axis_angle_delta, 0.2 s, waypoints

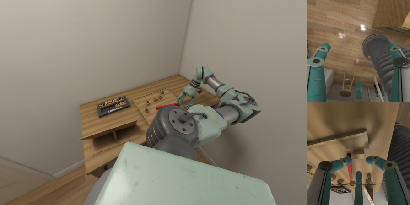R -3 -649 904, 30 20 -93, -9 98 18, 41, tips 0 -29 147, 25 14 147, -25 14 147. L 423 160 1088, 0 0 -100, 0 -100 0, 142, tips 0 82 147, 71 -41 147, -71 -41 147. Base. Head -74 43. Camera 45 -82 1411, 20 -70 -68, -96 -27 0

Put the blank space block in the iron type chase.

right position: 0.1 0.1 -1.5; rotation: 0.12 0.11 0.99 0.5; thumb: 0.0 0.0 0.0; index: 0.0 0.0 0.0; middle: 0.0 0.0 0.0
left position: 0.0 0.0 0.0; rotation: -0.82 -0.57 0.09 0.1
base: 0.0 0.0 0.0
